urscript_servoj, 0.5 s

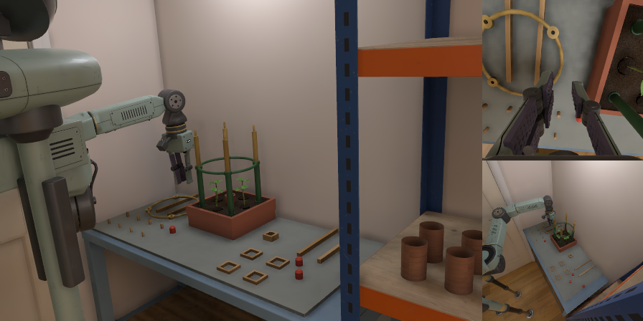R joints -58 101 83 85 79 93 156, 786 135 138, 6 -3 -100, -7 -100 3, 24. Torso joints 618. Base. Camera -314 -734 543, 83 50 -25, 50 -87 -7
servoj([-1.0184, 1.7665, 1.4553, 1.4913, 1.3857, 1.6279, 2.7186])
rq_move(205)
set_torso([0.618])
set_base([0.000, 0.000, 0.0000])

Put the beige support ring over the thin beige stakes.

servoj([-1.0047, 1.7135, 1.5059, 1.4902, 1.4356, 1.5757, 2.7194])
